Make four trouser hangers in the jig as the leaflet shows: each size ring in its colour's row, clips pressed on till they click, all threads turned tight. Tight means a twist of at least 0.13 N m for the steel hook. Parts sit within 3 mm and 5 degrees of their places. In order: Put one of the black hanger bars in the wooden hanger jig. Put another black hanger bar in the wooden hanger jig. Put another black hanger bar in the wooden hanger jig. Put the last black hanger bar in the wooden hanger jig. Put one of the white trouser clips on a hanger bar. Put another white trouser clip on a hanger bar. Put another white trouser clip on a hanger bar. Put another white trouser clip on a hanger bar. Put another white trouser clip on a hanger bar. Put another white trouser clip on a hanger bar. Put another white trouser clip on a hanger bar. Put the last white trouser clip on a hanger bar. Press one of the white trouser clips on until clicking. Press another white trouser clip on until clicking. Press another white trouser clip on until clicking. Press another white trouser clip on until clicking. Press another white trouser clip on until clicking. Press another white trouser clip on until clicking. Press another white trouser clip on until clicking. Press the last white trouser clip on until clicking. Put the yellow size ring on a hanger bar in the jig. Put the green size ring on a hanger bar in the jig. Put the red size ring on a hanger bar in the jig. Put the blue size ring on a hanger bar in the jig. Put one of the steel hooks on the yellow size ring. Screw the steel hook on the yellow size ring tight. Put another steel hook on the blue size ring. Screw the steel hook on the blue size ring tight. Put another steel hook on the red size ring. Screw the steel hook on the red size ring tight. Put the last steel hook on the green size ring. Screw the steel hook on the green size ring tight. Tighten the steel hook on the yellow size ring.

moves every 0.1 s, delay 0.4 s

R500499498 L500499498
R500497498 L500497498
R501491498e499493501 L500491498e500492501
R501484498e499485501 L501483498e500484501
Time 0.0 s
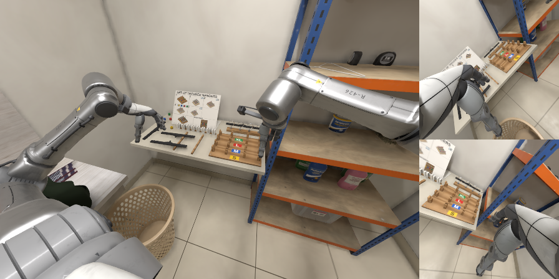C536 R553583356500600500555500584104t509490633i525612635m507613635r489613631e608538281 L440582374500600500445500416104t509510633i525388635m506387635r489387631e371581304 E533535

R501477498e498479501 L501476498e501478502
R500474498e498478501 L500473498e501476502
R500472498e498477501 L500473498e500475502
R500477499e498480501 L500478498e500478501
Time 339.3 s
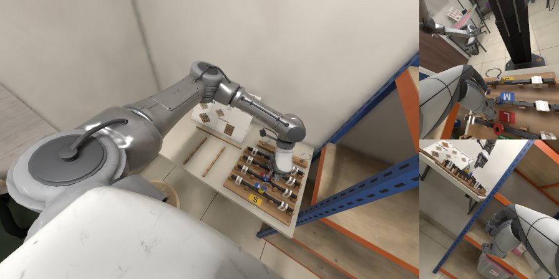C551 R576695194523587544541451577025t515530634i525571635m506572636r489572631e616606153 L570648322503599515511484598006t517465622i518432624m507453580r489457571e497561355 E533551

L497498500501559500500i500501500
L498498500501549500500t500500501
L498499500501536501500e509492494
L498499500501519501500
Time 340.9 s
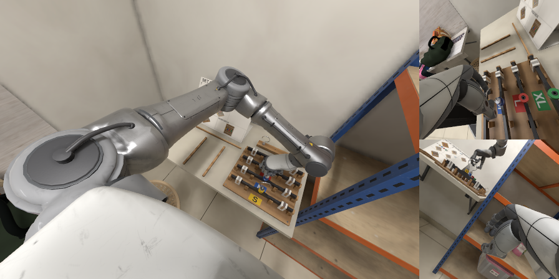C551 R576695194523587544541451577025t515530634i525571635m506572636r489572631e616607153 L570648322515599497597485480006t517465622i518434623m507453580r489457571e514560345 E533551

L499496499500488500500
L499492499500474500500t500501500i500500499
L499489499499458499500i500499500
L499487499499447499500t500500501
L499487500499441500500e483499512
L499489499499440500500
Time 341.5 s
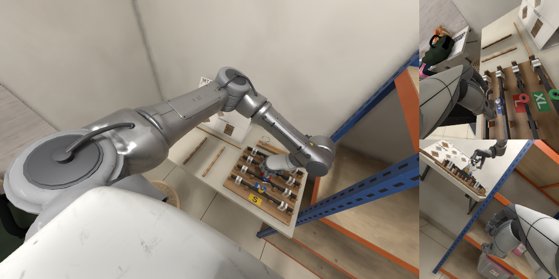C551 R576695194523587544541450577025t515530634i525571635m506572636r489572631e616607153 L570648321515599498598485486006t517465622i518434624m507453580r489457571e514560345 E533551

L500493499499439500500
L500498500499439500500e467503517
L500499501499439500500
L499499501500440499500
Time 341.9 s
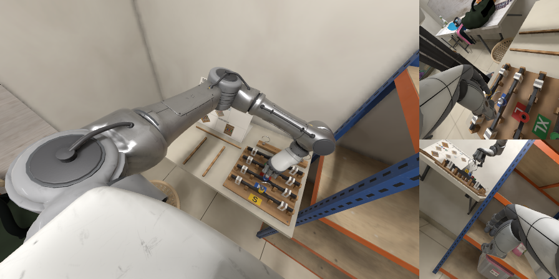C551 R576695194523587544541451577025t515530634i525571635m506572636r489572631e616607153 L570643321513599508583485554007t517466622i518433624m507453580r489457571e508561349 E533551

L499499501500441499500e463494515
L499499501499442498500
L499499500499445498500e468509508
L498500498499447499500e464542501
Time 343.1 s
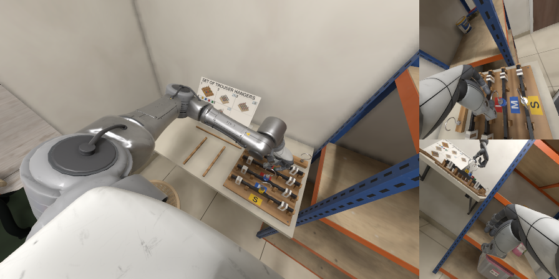C551 R576695194523587544541451577025t515530634i525571635m506572636r489572631e616606153 L570643322484599499401484501007t517465623i518433624m507453580r489457571e471582358 E533551

L499498499500557500500
L500498499500557500500
L500498499500556499500t500500499
L499498498499557500500i500501500
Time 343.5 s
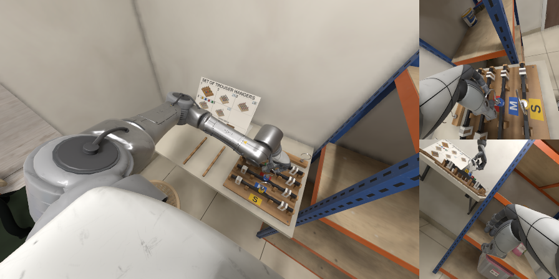C551 R576695194523587544541451577025t515530634i525571635m506572636r489572631e616606153 L570648322485599501401485506007t517465623i518433624m507453580r489457571e471584357 E533551

L498498497499559500500
L498498497499560500500
L498498498500561501500
L497498498501561501500
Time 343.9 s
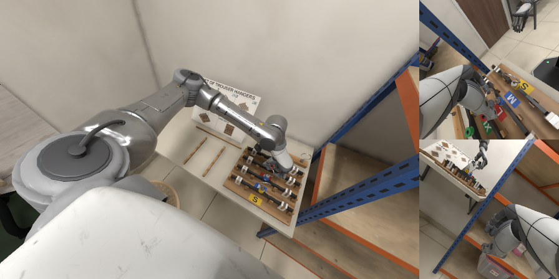C551 R576695194523587544541450576025t515530634i525571635m506572636r489572631e616606153 L570648322491599513437484576007t517466623i518433624m507453580r489457571e481567360 E533551

L497498497501561501500e537495481
L497498498501561501500
L498498500501562501500e533486482
L497499500501562501500t500500501e527484485
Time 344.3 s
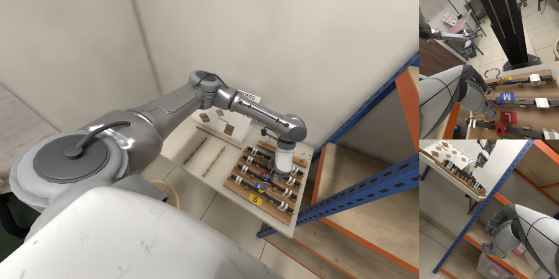C551 R576695194523587544541451577025t515530634i525571635m506572636r489572631e616606153 L570648322504599515518485597007t517466622i518433624m507453580r489457571e496567355 E533551

L497499500501557501500
L497499500501545501500
L498497500501526500500
L499495500500499500500e502496499
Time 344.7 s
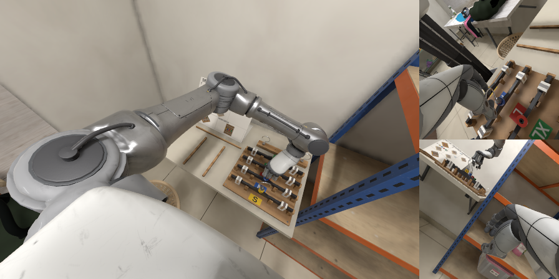C551 R576695194523587544541451577025t515530634i525571635m506572636r489572631e616607153 L570648321514599507587484547007t517465622i518433624m507453580r489457571e509564348 E533551

L499492500500474500500e500497501
L500488499500455500500i499501499
L500487498500444500500
L499488499500440500500i500499500
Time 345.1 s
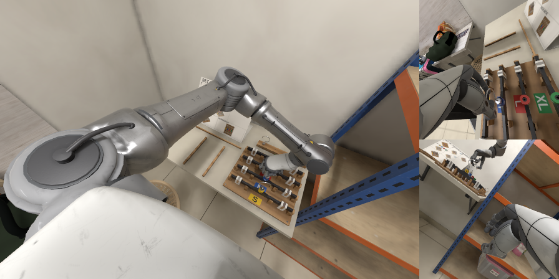C551 R576695194523587544541450577025t515530634i525571635m506572636r489572631e616607153 L569648321515599497598485485007t517466623i518433624m507453580r489457571e513560346 E533551

L499491500499440500500i500499500
L499494500499440500500
L499498500499439500500
L499499500499439499500e464501517
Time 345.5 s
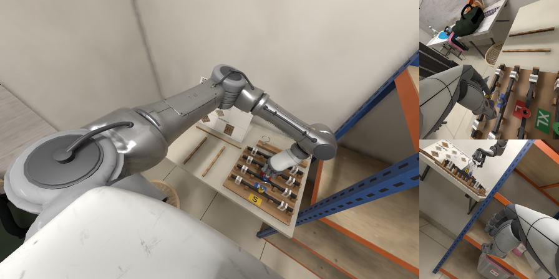C551 R576695194523587544541451577025t515530634i525571635m506572636r489572631e616606153 L570644321514599507590484541006t517466623i518434623m507453580r489457571e510560348 E533551

L499500501499440499500
L499500501499441499500
L499500501500442499500
L498499500500444499500e466520506
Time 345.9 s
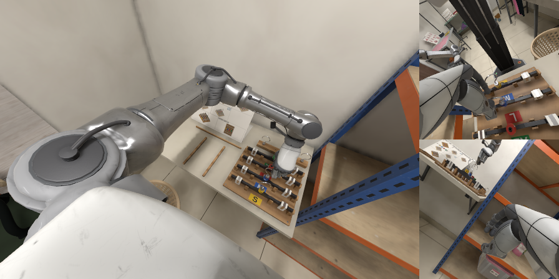C551 R576695194523587544541451577025t515530634i525571635m506572636r489572631e616606153 L570641322503599515524484596007t517466623i518433623m507453580r489457571e497562355 E533551

L498499499499445498500e463548499
L498502500500443498500e469559492
L498505501501443498500
L499512500501452498500
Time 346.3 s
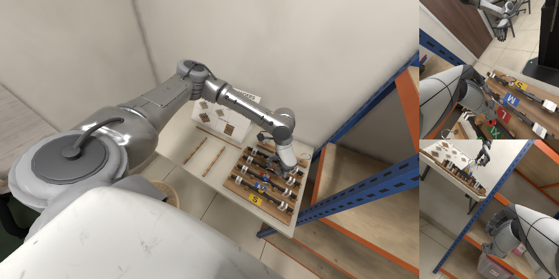C551 R576695194523587544541450577025t515530634i525571635m506572636r489572631e616606153 L570642322490599513442484580007t517466623i518433623m507453580r489457571e483560361 E533551

L499518500501467499500
L499515499501493499500
L499506499501519499500
L498500499501541500500
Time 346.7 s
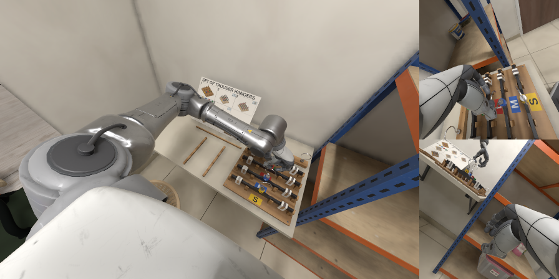C551 R576695194523587544541451577025t515530634i525571635m506572636r489572631e616606153 L570642322484599501402484511007t517466623i518433623m507453580r489457571e472580358 E533551

L498499499500554500500
L499498499500557500500t500500499
L500498499499556500500i500501500
L499498498499556500500
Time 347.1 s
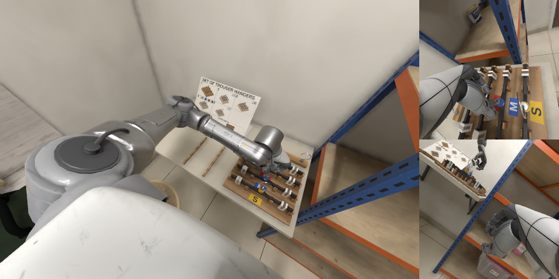C551 R576695194523587544541451577025t515530634i525571635m506572636r489572631e616606153 L570648322485599499401485497007t517466623i518433623m507453580r489457571e470588356 E533551

L499497497499557500500
L498498497499559500500
L498498498500561500500
L497498498500561500500
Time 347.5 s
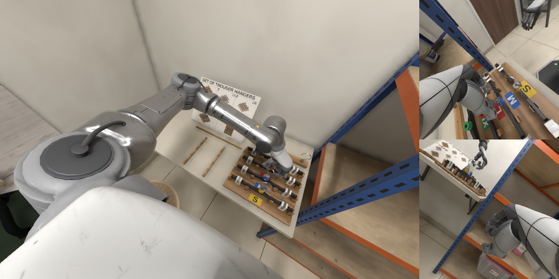C551 R576695194523587544541450577025t515530634i525571635m506572636r489572631e616606153 L570648322489599511429484568007t517466622i518433623m507453580r489457571e479569360 E533551

L498498498500561501500e539495481
L497498498501561501500i500501500
L497498499501561501500e533490482
L497499499501562501500e531486483
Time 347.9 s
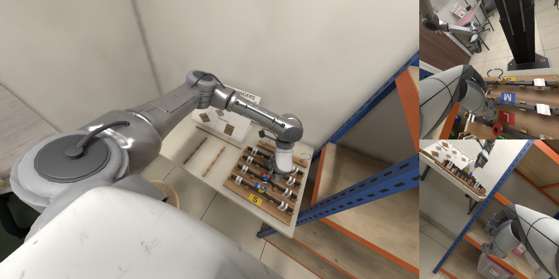C551 R576695194523587544541451577025t515530634i525571635m506572636r489572631e616606153 L570648322502599515505485599007t517466622i518433623m507453580r489457571e493567356 E533551

L498499500501561501500
L498499500501552501500e517489490
L498499500501540500500t500499501
L498498500501524500500
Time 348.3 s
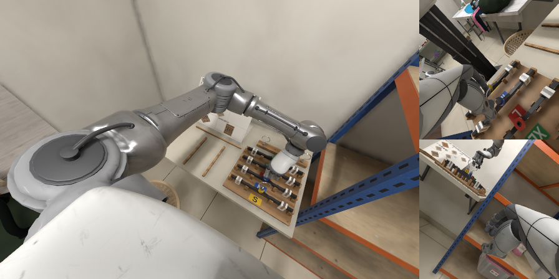C551 R576695194523587544541451577025t515530634i525571635m506572636r489572631e616606153 L570648321513599508580484558007t517466622i518433624m507453580r489457571e507565349 E533551

L498499500501510500500
hold
hold
L498495499500487500500t500501500
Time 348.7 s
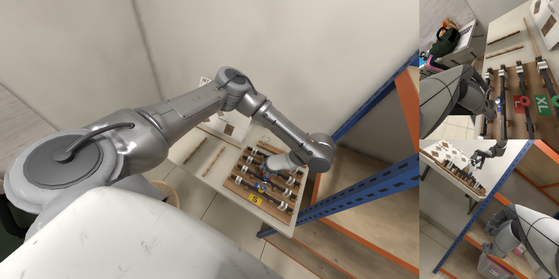C551 R576695194523587544541451577025t515530634i525571635m506572636r489572631e616606153 L570648321515599497598485487006t517465622i518433624m507453580r489457571e514560346 E533551

L499492499500473500500
L499489499500458500500t500501499
L499487499499446500500i499500500e487500509
L499488499499441500500i500499500e483498512
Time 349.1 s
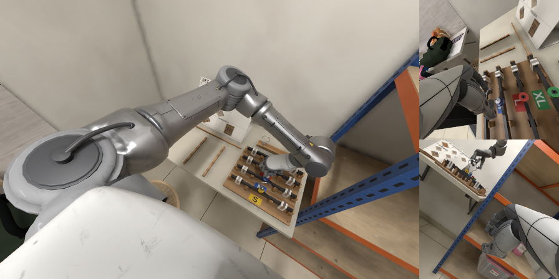C551 R576695194523587544541451577025t515530634i525571635m506572636r489572631e616606153 L570648321515599497597485479006t517465623i518433624m507453580r489457571e514559345 E533551

L500490500499440500500i500499500e476499515
L500494500499440500500i500501500e470502517
L500497500499439500500i500501500e468503517
L499499500500439499500
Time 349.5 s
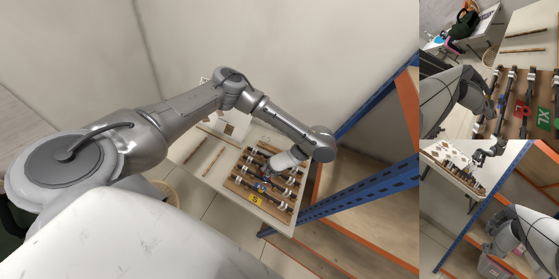C551 R576695194523587544541450577025t515530634i525571635m506572636r489572631e616606153 L570644321514599506592485535006t517466622i518433624m507453580r489457571e511560348 E533551

L499499501500440499500e462497517
L499499501499442499500
L499499501499444498500
L498500500499446498500e470502509
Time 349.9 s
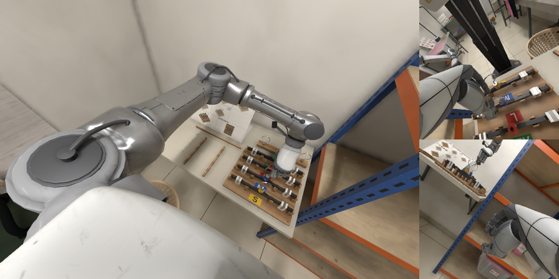C551 R576695194523587544541450577025t515530634i525571635m506572636r489572631e616606153 L570641321504599515531485594007t517466622i518433624m507453580r489457571e499560354 E533551

L498500499499448499500e465533504
L498500500500446499500e467556497
L498502501501442499500
L498508500501447498500
